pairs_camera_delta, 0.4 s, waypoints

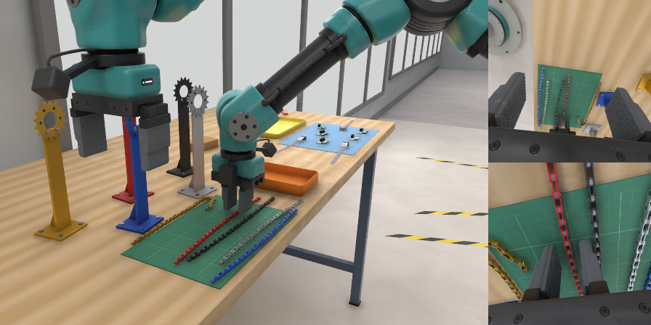R -13 84 859, -1 95 32, 86 17 -48, 25. L -149 -15 513, 0 95 31, -86 -16 48, 94. Camera 377, 1 -95 -32

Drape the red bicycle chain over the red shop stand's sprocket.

R: position x=+0 y=+12 z=+4 | L: position x=+0 y=+0 z=+0
